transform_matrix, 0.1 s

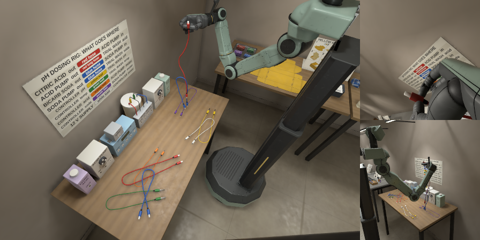R 579 142 1480, -32 95 -4, 94 32 -9, 2, tips 24 41 129, 25 69 130, 8 54 75, -14 52 67. Base. Camera 20 987 1976, 35 -51 -78, -80 -60 3
matrix: 0.074 0.945 -0.320 0.579 0.064 0.316 0.947 0.142 0.995 -0.091 -0.037 1.480; gripper: 0.002; thumb: 0.024 0.041 0.129; index: 0.025 0.069 0.130; middle: 0.008 0.054 0.075; ring: -0.014 0.052 0.067
base: 0.000 0.000 0.000

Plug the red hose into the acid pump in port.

matrix: 0.081 0.946 -0.315 0.580 0.027 0.313 0.949 0.145 0.996 -0.086 0.000 1.496; gripper: 0.000; thumb: 0.025 0.049 0.125; index: 0.026 0.060 0.126; middle: 0.008 0.054 0.076
